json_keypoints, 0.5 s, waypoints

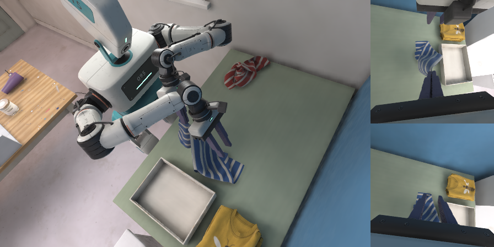R 584 -75 273, 46 -8 -89, 4 -99 11, 38. L 386 -48 266, 33 -28 -90, 6 -95 31, 3. Base. Camera 770 -321 1004, -43 30 -85, 80 57 -20
{"right": {"points": [529.3, -65.1, 379.0, 582.7, -46.0, 269.3, 585.3, -103.6, 275.9]}, "left": {"points": [346.8, -14.5, 374.5, 386.7, -58.4, 269.6, 385.3, -37.1, 262.6]}, "base": [0.0, 0.0, 0.000]}

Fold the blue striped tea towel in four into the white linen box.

{"right": {"points": [519.6, -123.8, 393.1, 577.1, -81.4, 292.0, 589.7, -141.0, 292.6]}, "left": {"points": [368.0, 31.1, 411.6, 406.9, -17.8, 308.3, 401.0, 4.8, 298.5]}, "base": [-0.2, -0.1, 0.000]}
